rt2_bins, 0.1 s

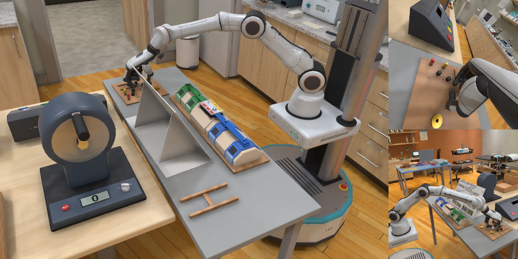R 744 -438 15, -1 1 -100, 94 -34 -1, 7, tips 24 46 155, 25 88 157, 9 62 105, -14 57 94, -30 55 85. Base. Camera 1107 1013 825, -34 -73 -59, -91 41 2

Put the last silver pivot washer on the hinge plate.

0 128 128 126 128 127 128 242 128 128 128 128 128 128 128 128 128 128 128 128 128 128 128 128 128 128
